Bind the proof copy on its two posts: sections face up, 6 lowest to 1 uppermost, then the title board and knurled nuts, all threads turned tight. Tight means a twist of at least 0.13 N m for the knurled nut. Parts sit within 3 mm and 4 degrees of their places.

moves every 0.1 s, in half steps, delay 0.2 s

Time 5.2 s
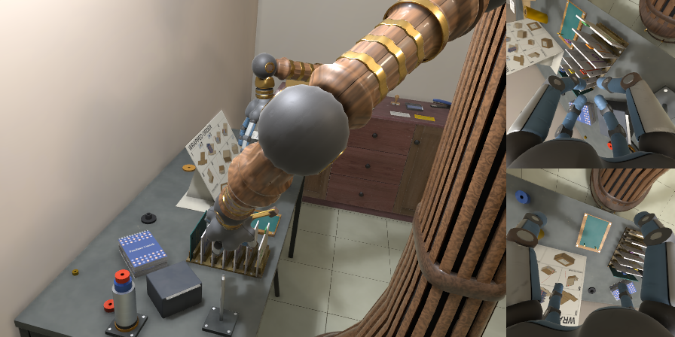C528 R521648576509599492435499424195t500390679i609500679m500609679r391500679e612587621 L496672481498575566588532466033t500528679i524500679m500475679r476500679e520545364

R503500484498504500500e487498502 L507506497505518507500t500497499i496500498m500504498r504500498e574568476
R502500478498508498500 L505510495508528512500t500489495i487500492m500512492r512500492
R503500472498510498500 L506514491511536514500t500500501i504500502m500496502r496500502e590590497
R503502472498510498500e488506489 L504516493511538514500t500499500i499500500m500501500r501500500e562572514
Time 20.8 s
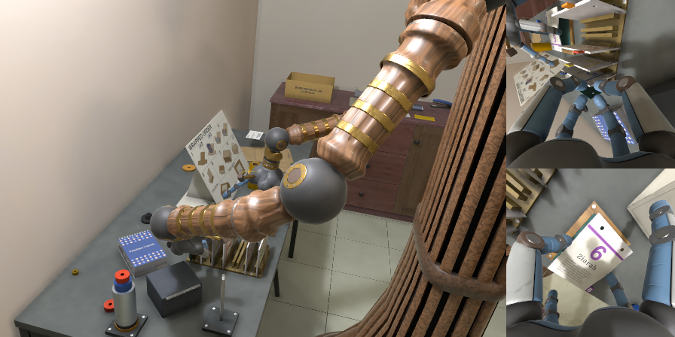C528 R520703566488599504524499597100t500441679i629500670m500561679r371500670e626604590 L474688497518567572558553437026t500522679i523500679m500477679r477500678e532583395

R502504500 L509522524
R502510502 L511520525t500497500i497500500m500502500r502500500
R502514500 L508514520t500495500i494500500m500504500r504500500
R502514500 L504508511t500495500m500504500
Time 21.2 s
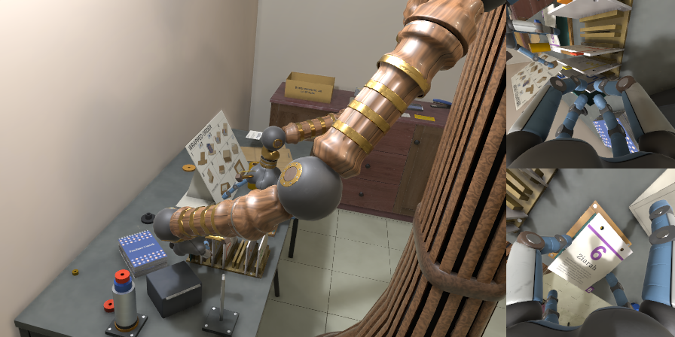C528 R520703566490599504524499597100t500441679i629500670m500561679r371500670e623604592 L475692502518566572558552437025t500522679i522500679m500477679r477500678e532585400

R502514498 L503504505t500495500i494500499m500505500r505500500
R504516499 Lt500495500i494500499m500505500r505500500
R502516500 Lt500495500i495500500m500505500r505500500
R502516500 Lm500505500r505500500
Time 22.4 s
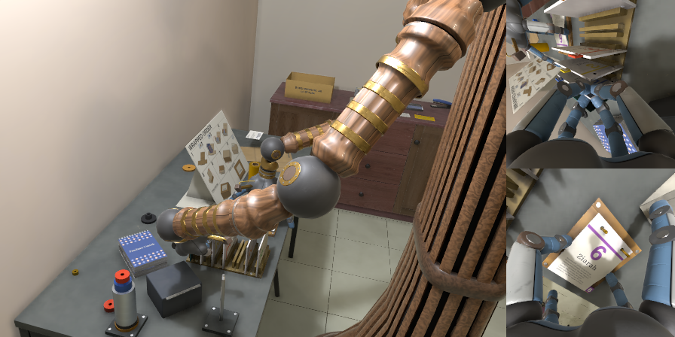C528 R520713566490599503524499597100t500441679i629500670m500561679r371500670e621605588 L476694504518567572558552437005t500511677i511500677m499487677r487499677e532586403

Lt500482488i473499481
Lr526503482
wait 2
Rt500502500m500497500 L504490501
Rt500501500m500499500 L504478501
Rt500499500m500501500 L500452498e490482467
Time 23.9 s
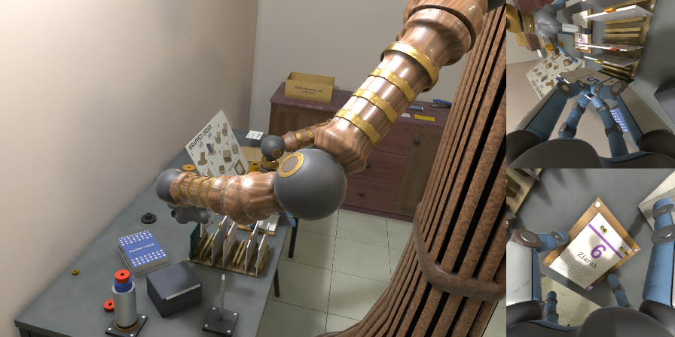C528 R520711566490599504524499597118t500431679i635500666m500569679r365500666e622605589 L476665503517567572558552437004t500511677i511500677m499487677r487499677e528573384

R502374500498472500500 L502498500509484465500e508524524
R502370500498446500500i502500498r498500498 L502502500512480458500
R502370502498422500500i504500496r496500496 L504502501514476452500
R501370504498406500500i504500496 L512502502514474448500e517530530
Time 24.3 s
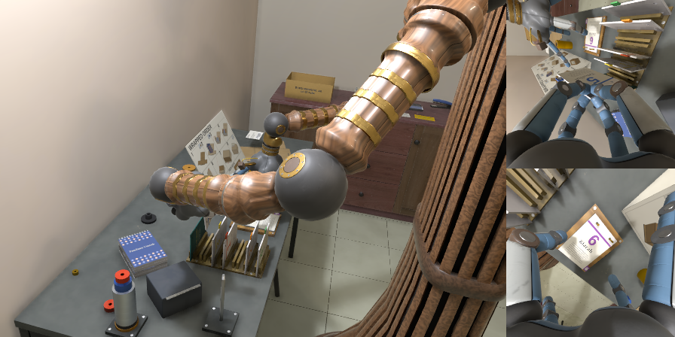C528 R520687566489599502515499599119t500430679i643500660m500569679r357500660e625601599 L476661504523561576571544444004t500511677i511501677m499488677r487499677e529575385

R500374502496398499500i504500496 L521502506513474445500t500481487i473498480m503526482r526505482
R500396500496396499500i504500496e437416602 L535504511513474445500
R500424498496396499500 L542504514515472446500
R497456493496396499500 L548502516515472446500
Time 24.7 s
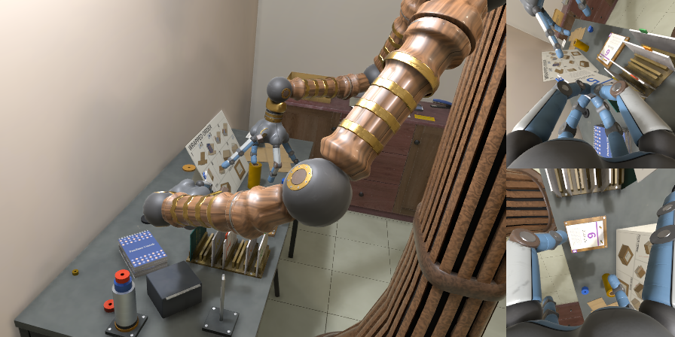C528 R520660566490599494451500587119t500430679i643500660m500569679r357500660e619588620 L478661505527542586592516463004t500511677i511501677m499488677r487499677e534581390

R489482482496396499500 L550502516515474446500e557538511
R476498458496398499500 L552502514515474446500e559534510
R461502437496400501500 L550502514515474446500e566534509
R452502421496402501500 L548502516514476448500
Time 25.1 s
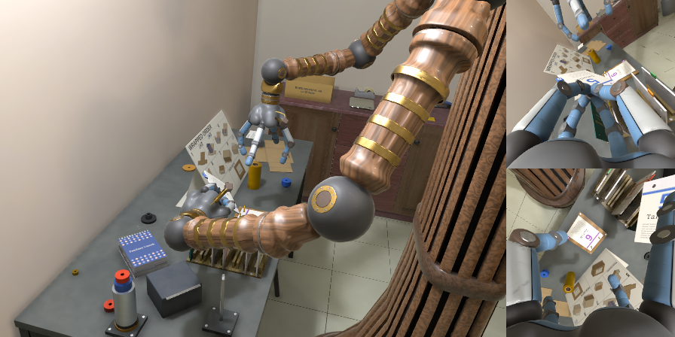C528 R519649564498599487404501526119t500431679i643500660m500569679r357500660e604571636 L487662509522522595596479483004t500511677i511501677m499488677r487499677e546590392

R451504417498408502500 L548504516512476451500m504526482r526506482
R453504419498426502500 L550502516510480459500
R459502427498448502500e404482449 L550500516510484467500
R474500448500472502500 L544500515506490479500
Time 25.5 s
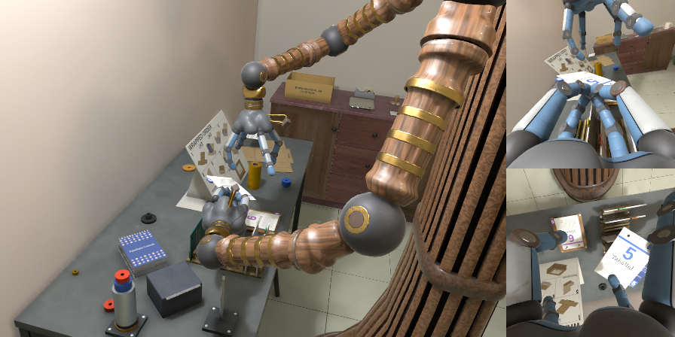C528 R510651549508599487411501454119t500431679i643500660m500569679r357500660e576562632 L497662512508506599583444497004t500511677i511501677m499488677r487499677e562598393

R487498473500490502500 L535498511504496489500
R496500491 L523498507
L513498505500500498500
L506498503
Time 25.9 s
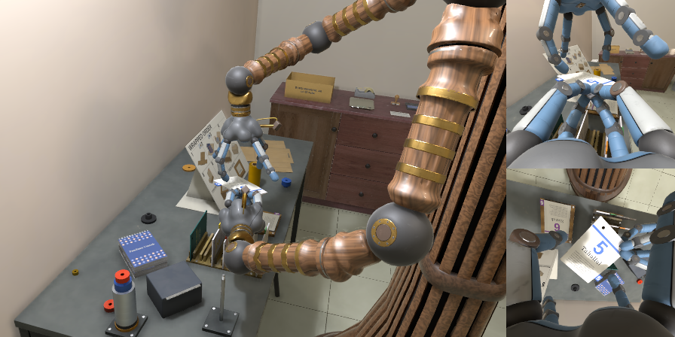C528 R503651537511599489426501433119t500431679i643500660m500569679r357500660e562559623 L505662515500500600571430500004t500511677i511501677m499488677r487500677e572600393

Li472498480m505525483r526507483
hold
hold
R504504499498500502500
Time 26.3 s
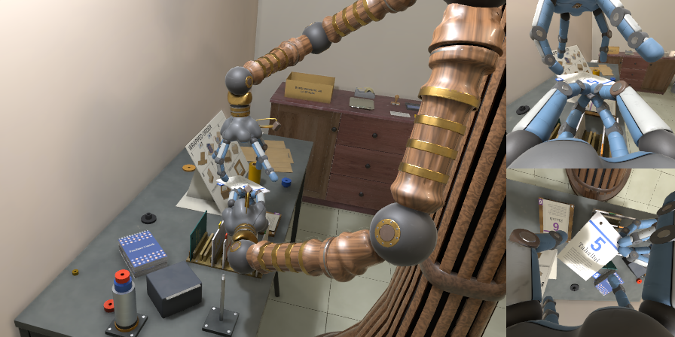C528 R503651537510599488426500433119t500431679i643500660m500569679r357500660e562559623 L507662516500500600571429500004t500511677i511501677m499488677r487500677e573601393

R506512499493500503500
R506522501491500504500
R506530501489500506500
R509534498486500507500
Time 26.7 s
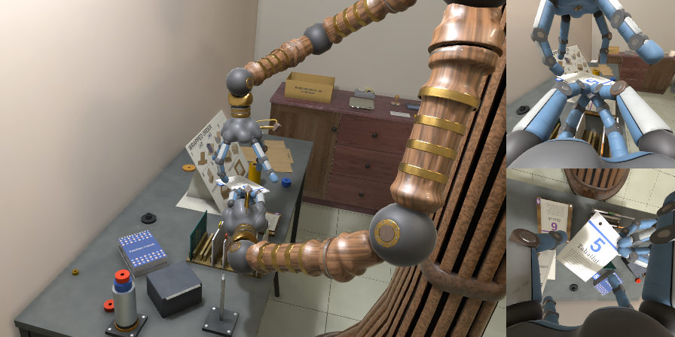C528 R503653537509599486426498433119t500431679i643500660m500569679r357500660e563561624 L506662516500500600571429500004t500511677i511501677m499488677r487500677e573601393

R507532495486500507500t500503500i503500497m500497500r497500497
R505524495489500504500t500505500m500495500
R503514496493500503500t500505500m500495500 Lr525508482
R502506498495500503500t500505500m500495500
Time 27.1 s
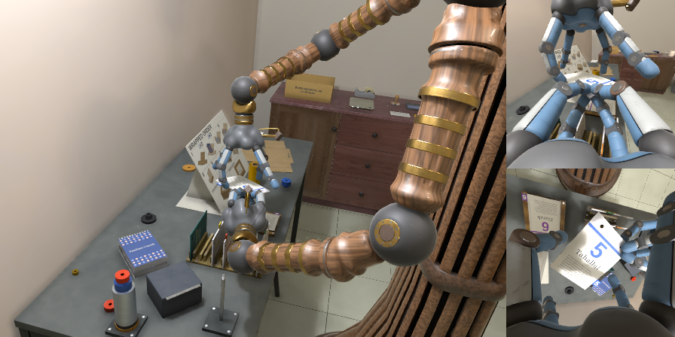C528 R504660536505597477426488434118t500431679i643500660m500569679r357500660e571566625 L507662516500500600571429500004t500511677i511501677m499488677r487500677e573601393

Rt500505500m500495500
Rt500505500m500495500
Rt500505500m500495500
Rt500501499m500498499
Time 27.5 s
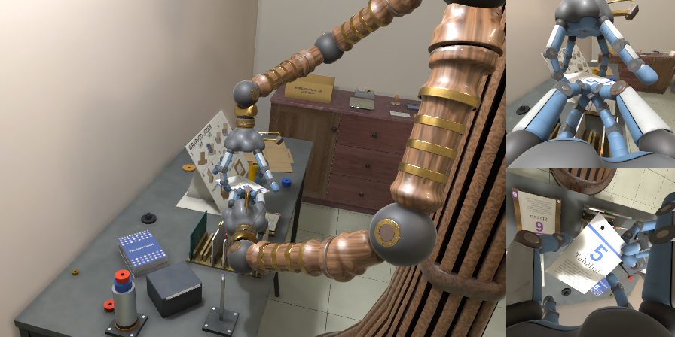C528 R504662536504596473427484434105t500438679i642500661m500563679r358500661e574568625 L507662516500500600571429500004t500511677i511501677m499488677r487500677e573601393

Rt500504499i502500498m500494499r499500499
Ri499500501r501500501
Ri497500502r503500502
Ri497500502m500494499r503500502
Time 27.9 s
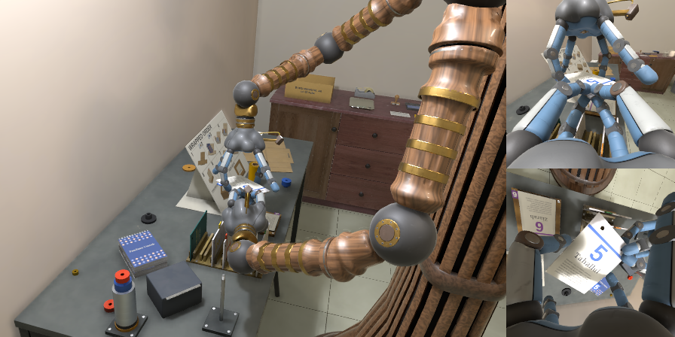C528 R504662536504596473427484434101t500440679i641500662m500561679r359500662e574568625 L507662516500500600571429500004t500511677i511501677m499488677r487500677e573601393

Rr503500502
Ri494500504r506500504
Ri493500505r506500504 Li472497479m506524483r525509482
Rr506500504 Lt500485490i478498485m504519488r520506487
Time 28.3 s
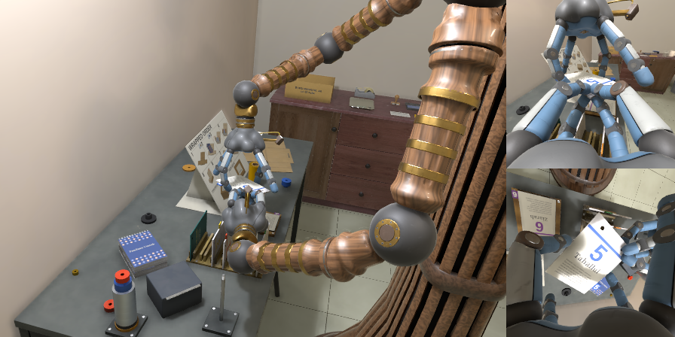C528 R504662536504596473427484434101t500440679i637500665m500561679r363500665e574568625 L507662516500500600571429500004t500511677i511501677m499488677r487500677e573601393

Ri495500503r505500503 Lt500495497i492499495m502507496r507502496
Lt500501500i501500500m500499500r499500500
Lt500501500i501500500m500499500r499500500
Lt500501500i501500500m500499500r499501500
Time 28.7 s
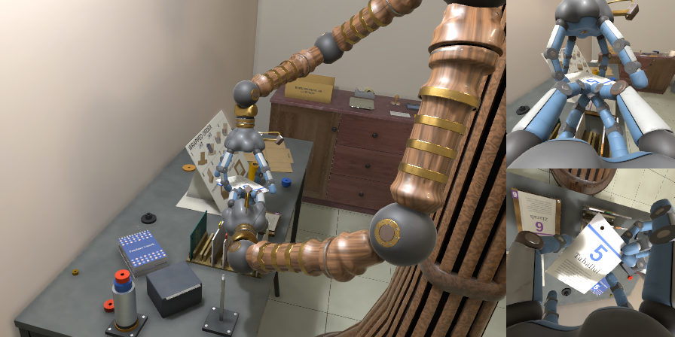C528 R504662536504596473427484434101t500440679i630500670m500561679r370500669e574568625 L507662516500500600571429500006t500512678i512501677m499487677r486499677e573601393

Lt500502499i502499499m501498499r498501499
Lm501498499
Li502499500m501497500r498501500
Lt500503500i504499500m501496500r496501500
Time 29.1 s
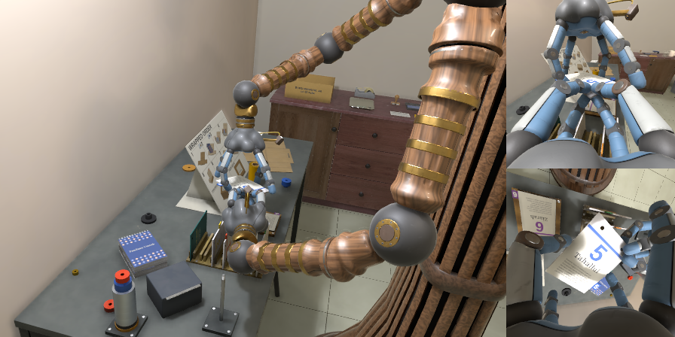C528 R504662536504596473427484434101t500440679i629500670m500560679r371500670e574568625 L507662516500500600571429500010t500515677i514501677m499485677r484499677e573601393

R504498503 L502500498t500506501i507499501m500494501r494501501
R508498512500502500500 L503500494t500506501m500495501
R519498528500512498500e525498517 L503498486t500504501i505500502m500497502r497500502
R528500544500528498500e550502528 L503498476500500502500
